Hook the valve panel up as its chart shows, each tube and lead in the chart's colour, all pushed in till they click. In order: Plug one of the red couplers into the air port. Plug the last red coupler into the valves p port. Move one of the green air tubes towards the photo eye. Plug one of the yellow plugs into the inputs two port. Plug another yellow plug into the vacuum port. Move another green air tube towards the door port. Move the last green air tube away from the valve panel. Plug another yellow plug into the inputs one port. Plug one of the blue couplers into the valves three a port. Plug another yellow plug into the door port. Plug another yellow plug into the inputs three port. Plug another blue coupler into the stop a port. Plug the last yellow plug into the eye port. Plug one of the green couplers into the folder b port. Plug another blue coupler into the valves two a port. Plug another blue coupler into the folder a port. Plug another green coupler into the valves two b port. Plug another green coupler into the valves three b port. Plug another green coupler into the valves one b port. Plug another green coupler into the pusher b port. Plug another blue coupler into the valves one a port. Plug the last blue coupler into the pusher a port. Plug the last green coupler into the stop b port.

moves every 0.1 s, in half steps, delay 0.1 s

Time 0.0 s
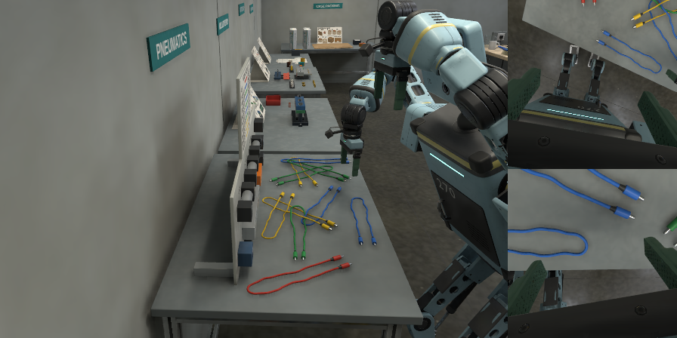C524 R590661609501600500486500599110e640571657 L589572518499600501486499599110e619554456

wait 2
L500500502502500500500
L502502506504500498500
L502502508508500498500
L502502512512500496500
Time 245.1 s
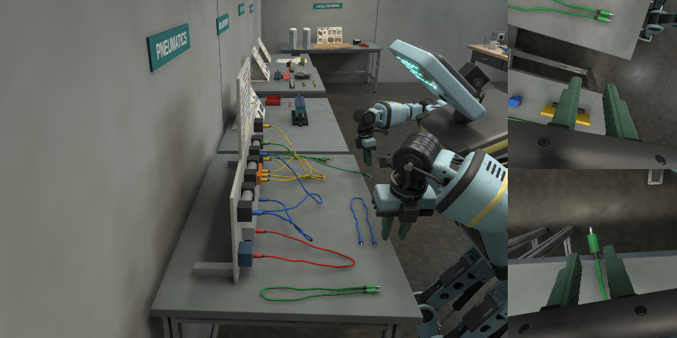C524 R624680663518598502509500400027e690625679 L574624438500597524600500499026e637604394

hold
R498506500
R496516502500502500500
R498528502
R498540502
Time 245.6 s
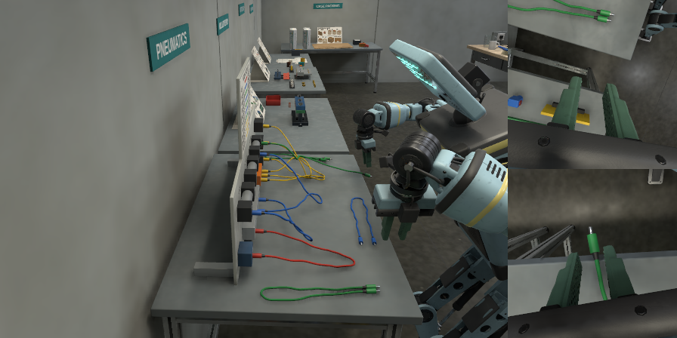C524 R624681663517598501508500400027e690625680 L574624438500597524600500499026e637604394

R498544500
R500542500
R500532500
R500520500
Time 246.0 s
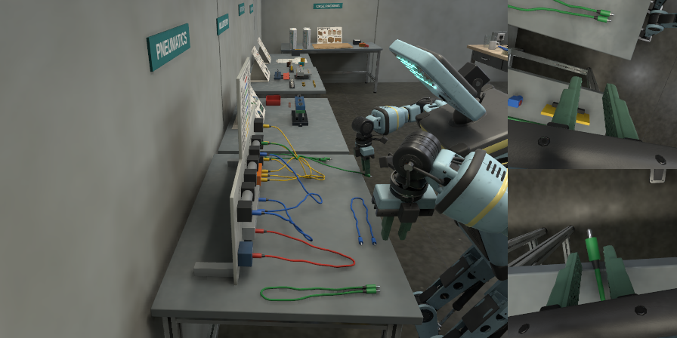C524 R624690664518598501508500400027e688624680 L574624438500597524600500499026e637604394

R500510500
hold
hold
R500500500500500500474
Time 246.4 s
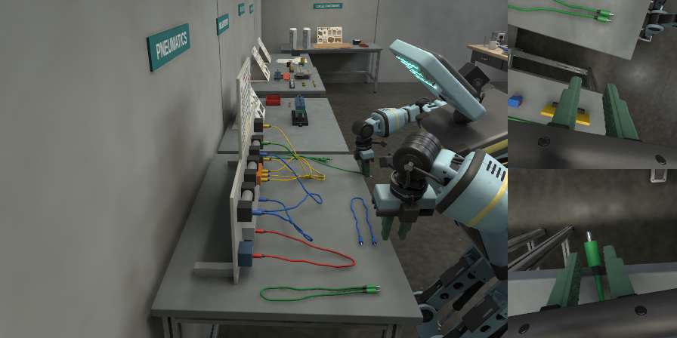C524 R624693664518598501508500400027e688624680 L574624438500597524600500499026e637604394

hold
hold
hold
hold
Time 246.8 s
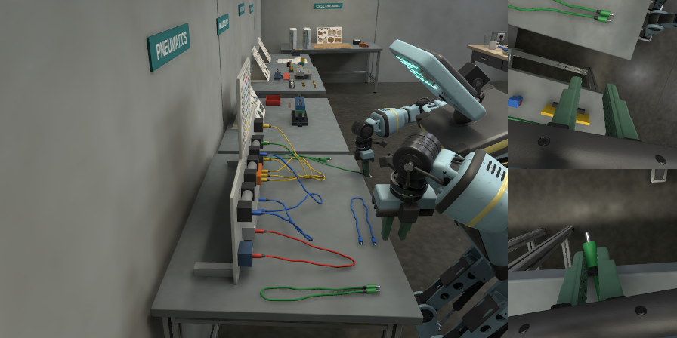C524 R624693664518598501508500400013e688624680 L574624438500597524600500499026e637604394

hold
R498486498500510500500e500510498
R498470494500522498500
R495444488500540494500
R493420484497556490500
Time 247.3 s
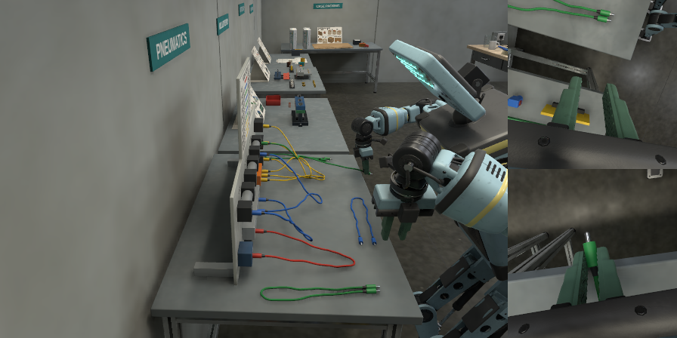C524 R623689663519598499496500400013e688625680 L574624438500597524600500499026e637605394

R491404482495568488500
R491398478493574486500
R484402471493574488500
R476412461496570492500
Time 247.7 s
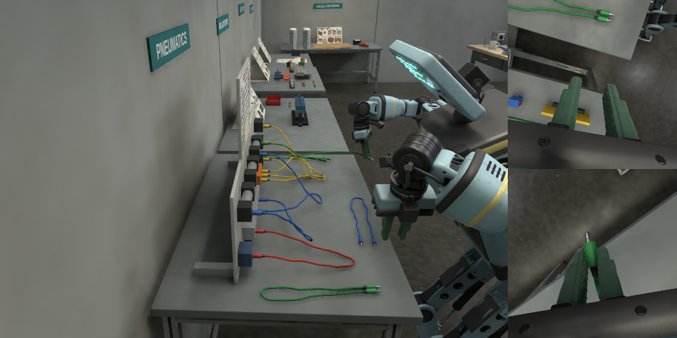C524 R621667658523596485447500415013e685623681 L574624438500597524600500499026e637605394

R461426446498564496500
R450438433498560500500
R444446425500556502500
R442450423502556502500
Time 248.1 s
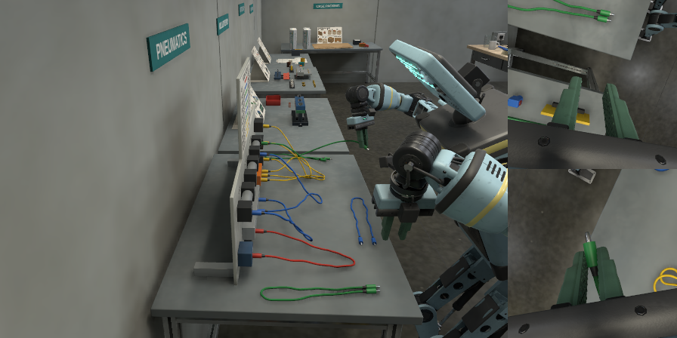C524 R612652646515596475414500449013e677620682 L574624438500597524600500499026e637605394

R442450423502556502500
R442450423502554502500
R440452421502554500500e427458490
R440456421500556500500e427452484 Le500502500
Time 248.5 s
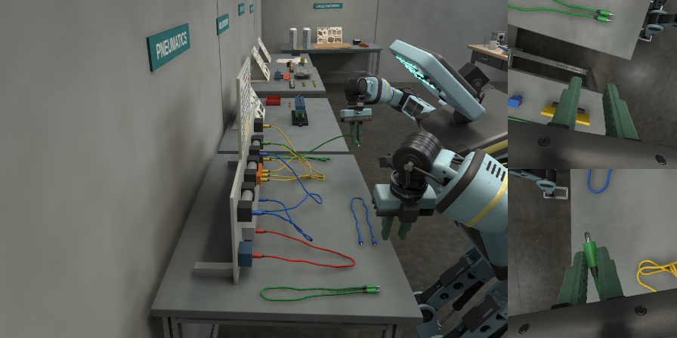C524 R597640627502597475400500492013e658611681 L574624438500597524600500499026e637604394

R438468421498558500500
R436484421494558500500
R432496420490558505500
R432508420486560507500
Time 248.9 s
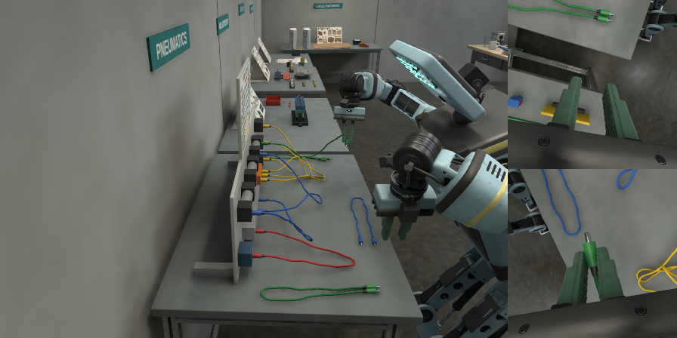C524 R585635612492596474405500530013e646604678 L574624438500597524600500499026e637605394

R431514418486560507500e442476471
R429516418486560509500e438472463
R427514418489562511500e434472458
R430516420489560511500e429472448
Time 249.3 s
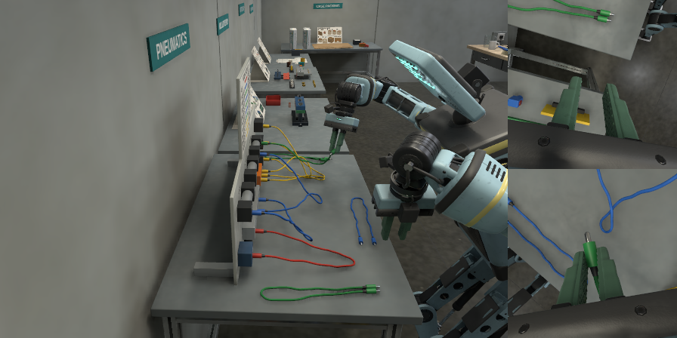C524 R570638594474593473427500569013e632598671 L574624438500597524600500499026e637605394

R426520424491558511500
R422524430493556510500
R417532444495548510500
R412538459497542510500e434500427
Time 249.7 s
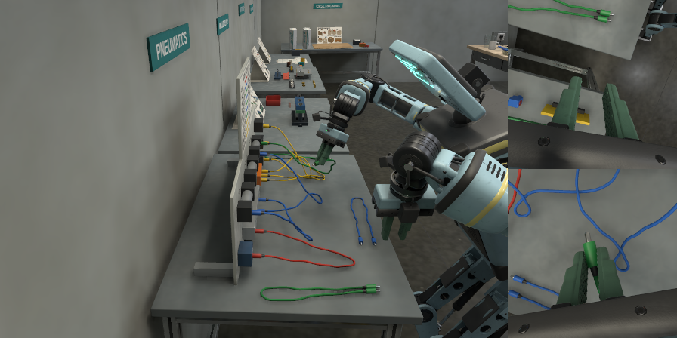C524 R554643577458589482462500593013e616593657 L574624438500597524600500499026e637605394

R408546469498538508500e440506429
R405548475498534506500e442518427
R405550477500532506500e446526427
R409552479500532506500e450528423
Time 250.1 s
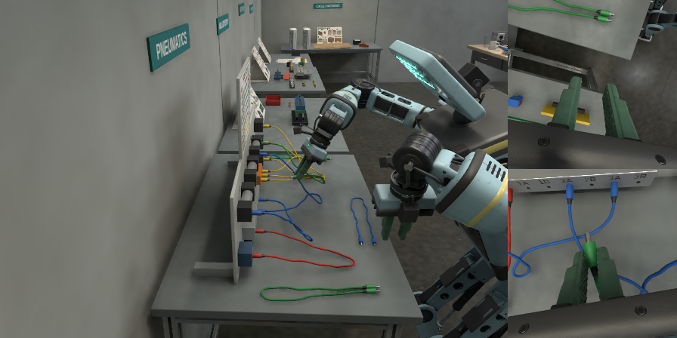C524 R534652570450587494489501599013e602594642 L574624438500597524600500499026e637605394

R421560484500526504500
R437570491500518504500
R456580498500510504500
R470580504500504502500e483544475
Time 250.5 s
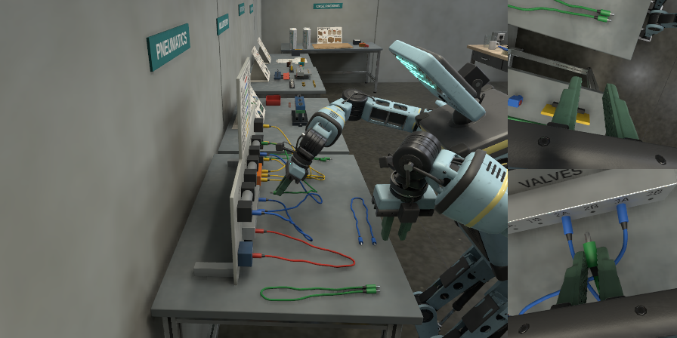C524 R518666566447585503505500600013e593602627 L574624438500597524600500499026e637605394

R482564507
R490540505
R496520502
hold
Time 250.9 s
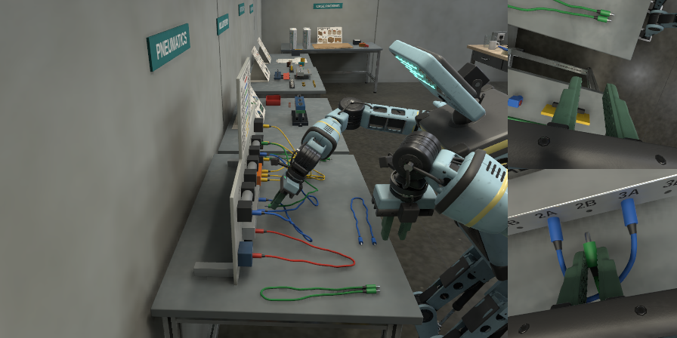C524 R515677567447585503506500600013e590609624 L574624438500597524600500499026e637605394

R500502502
hold
hold
hold
hold
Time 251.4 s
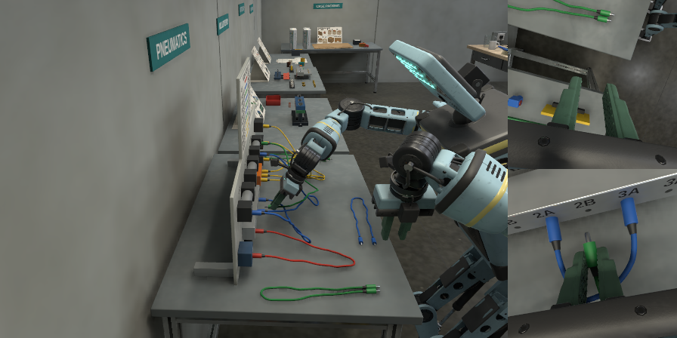C524 R515678567447585503506500600013e590610624 L574624438500597524600500499026e637605394

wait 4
R486498505
R474494509
R474496509500502500500
R480500505
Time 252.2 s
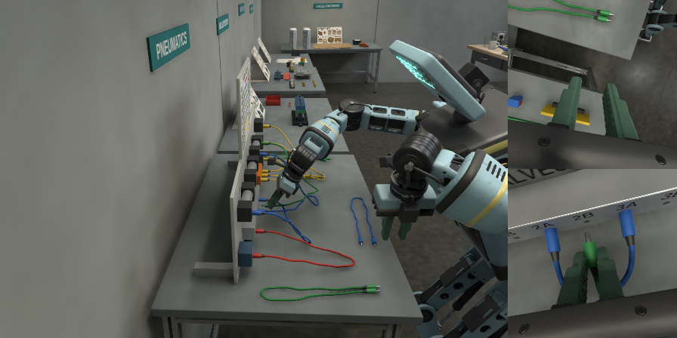C524 R511677568447585503507500600013e590610623 L574624438500597524600500499026e637605394

R484502503
R484502501
R484502501500500502500
R482502501
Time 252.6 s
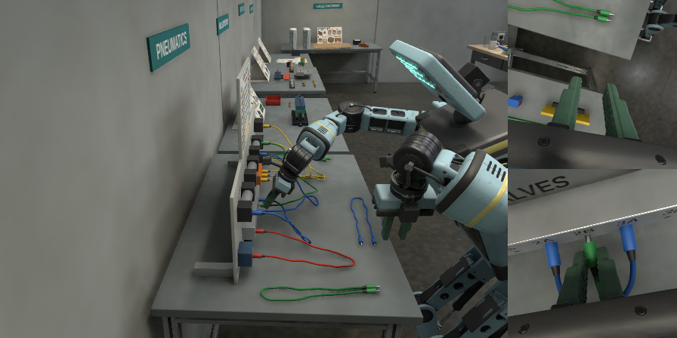C524 R508677569447585504507500600013e589612621 L574624438500597524600500499026e637605394

R476502503500500504500
R472502504
R476502503500500504500
hold
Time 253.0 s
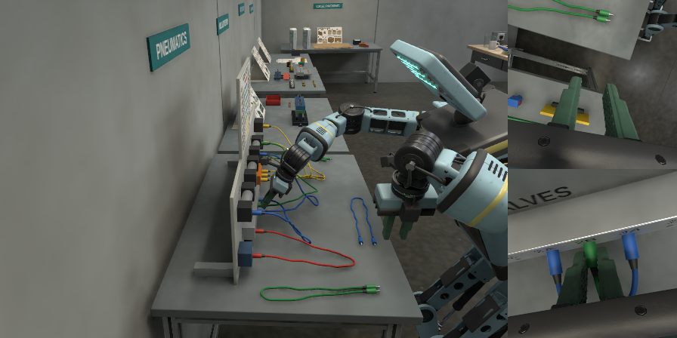C524 R506677569447585504507500600013e589613619 L575624438500597524600501498026e637605394

hold
R492502502500500504500
R502500502500500500500e502490506
R504500502
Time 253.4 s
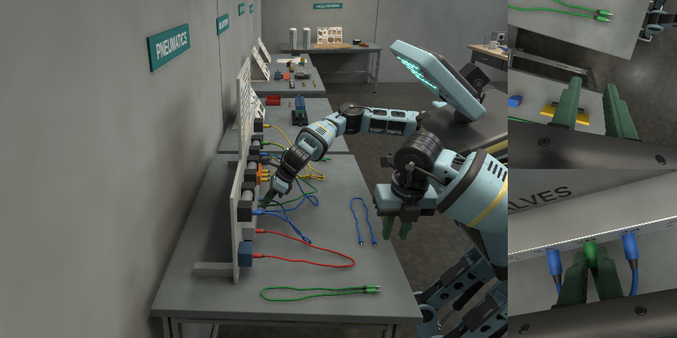C524 R506677569447585504507500600013e589613619 L574624438500597524600500499026e637605394

R504500500
hold
hold
R504500500500500500514
hold
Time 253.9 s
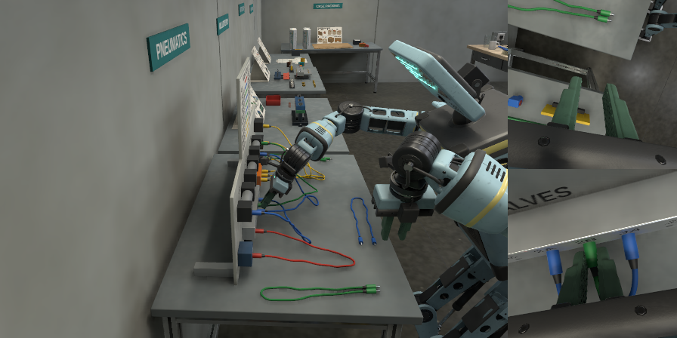C524 R506677569447585504507500600013e589612620 L574624438500597524600500499026e637605394

hold
hold
hold
R500494500
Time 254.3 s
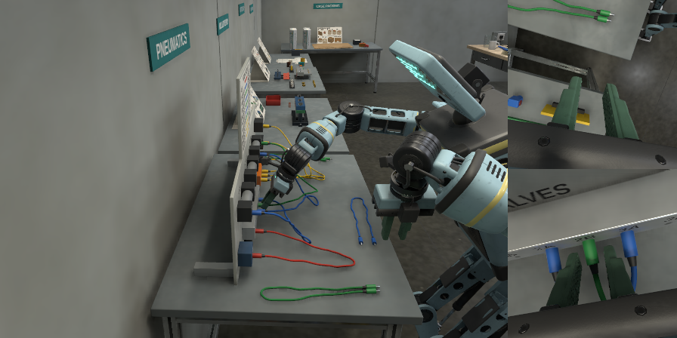C524 R507677569447585504507500600027e589612620 L574624438500597524600500499026e637605394

R504484500
R508462500
R512438499
R516402499e513444513
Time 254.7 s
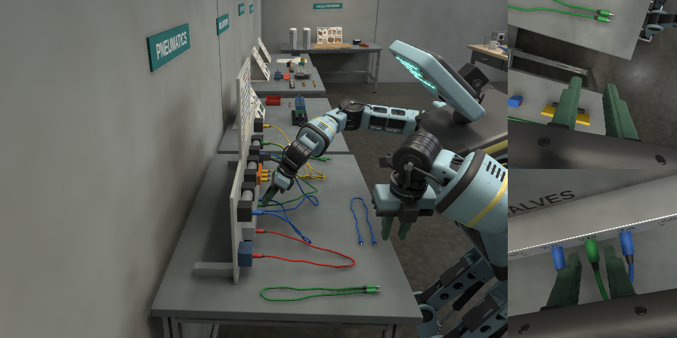C524 R508671569447585503507500600027e589610621 L574624438500597524600500499026e637605394

R518378501e515432511
R521372509500506500500e519434511
R525388521500514498500e519442509
R530418538500526496500e521450513
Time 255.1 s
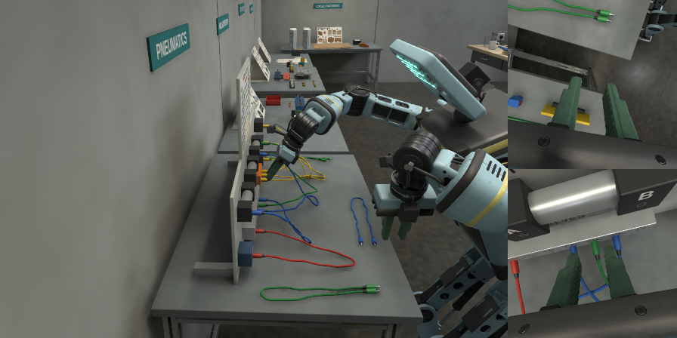C524 R512646570447585505510500599027e593597624 L574624438500597524600500498026e637604394

R535450556500538494500
R540478574497548490500
R543494584495556486500
R545502588493558486500
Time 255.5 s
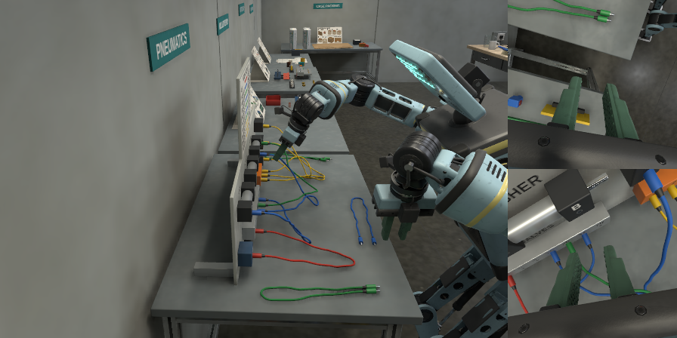C524 R520636584455587519540500592027e597589629 L574624438500597524600500499026e637605394

R547502590491560486500e520494537
R547502590489560485500e524496541
R547502588487558487500e524500543
R547502590485558489500e529502549
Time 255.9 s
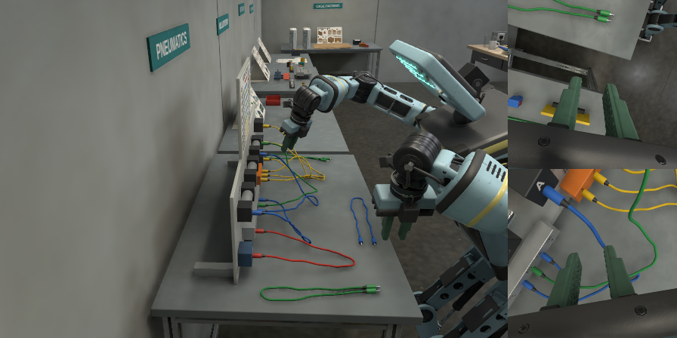C524 R530636603475593528576500565027e602588637 L574624438500597524600500499026e637605394

R547500590485558491500
R547500590486558493500
R547500588488558495500
R547500588490560497500
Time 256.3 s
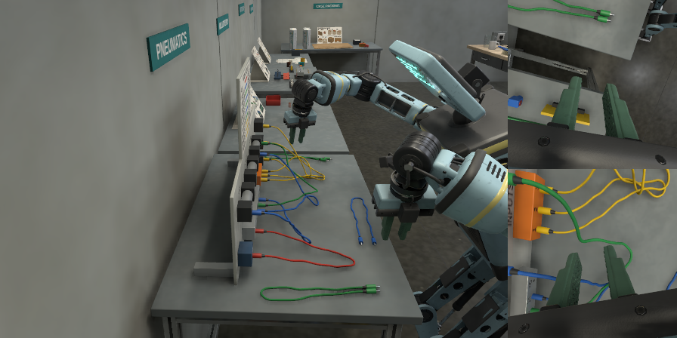C524 R541637622493597524596501526027e609589648 L574624438500597524600500499026e637605394

R547500588494560498500e545506548
R547500588498558498500e546504544
R547500588502558498500e542506538
R547502588506558498500e540508534
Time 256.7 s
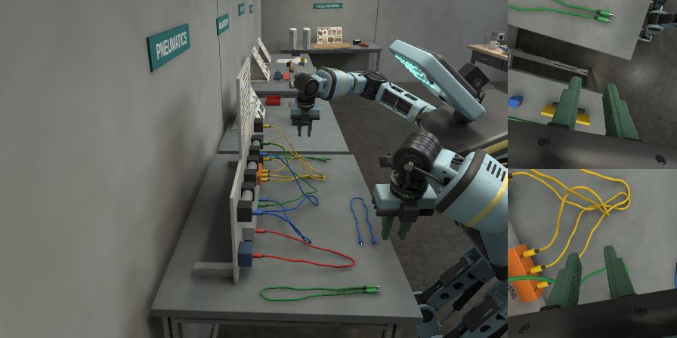C524 R551636641504598521598500482027e619591659 L574624438500597524600500499026e637605394

R547502588508558498500e536510530
R547500590510558493500e527508523
R547500590512558491500e523504517
R547500588511558489500
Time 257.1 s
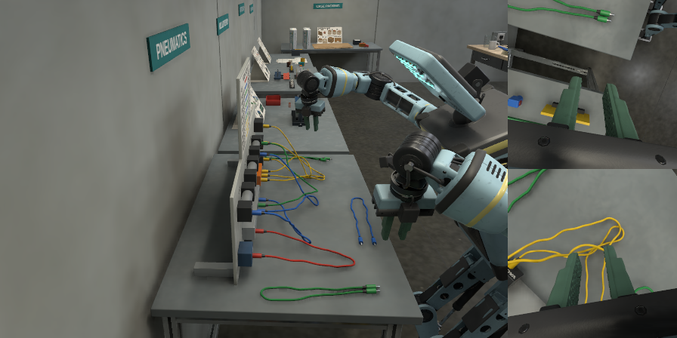C524 R562637661517596523581499441027e626593666 L574624438500597524600500499026e637605394

R547500588511558487500
R547502590511558485500e508500504
R547502588509558485500e502484496
R547508586507558486500e496486492
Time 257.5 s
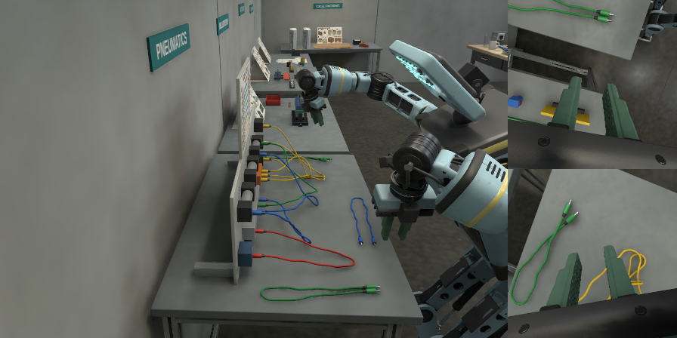C524 R572637680536592518547499412027e629594668 L574624438500597524600500499026e637605394

R545520586505556488500e488500493
R543540582503554490500e482520497
R538552574502548492500e476538499
R531566558500536494500e478552503
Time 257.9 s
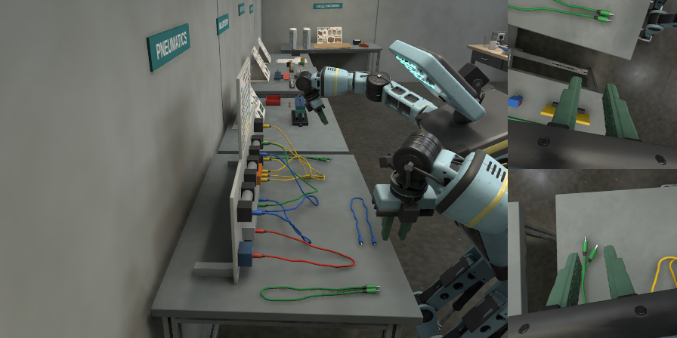C524 R582643698548588503506500400027e627594667 L574624438500597524600500499026e637605394

R520576541500526498500e488556505
R511580521502514500500
R504578508
R500578502500500500500
